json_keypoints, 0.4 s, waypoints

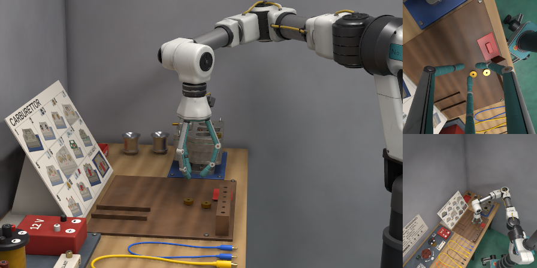R 326 -439 71, -1 0 -100, 0 100 0, 33, tips 0 -23 200, 20 11 200, -20 11 199. Base. Camera 1109 967 644, -48 -83 -28, -87 49 2
{"arm": {"points": [326.4, -438.1, 191.1, 325.7, -465.0, 71.2, 325.9, -412.1, 71.0], "thumb": [0.0, -22.5, 199.6], "index": [20.4, 10.9, 199.8], "middle": [-19.9, 11.2, 199.1]}, "base": [0.0, 0.0, 0.000]}

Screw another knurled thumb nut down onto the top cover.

{"arm": {"points": [356.6, -409.2, 159.4, 361.4, -434.8, 39.4, 353.2, -383.0, 39.5], "thumb": [0.0, -22.5, 199.7], "index": [20.2, 11.0, 199.9], "middle": [-20.1, 11.2, 199.1]}, "base": [0.1, 0.0, 0.000]}
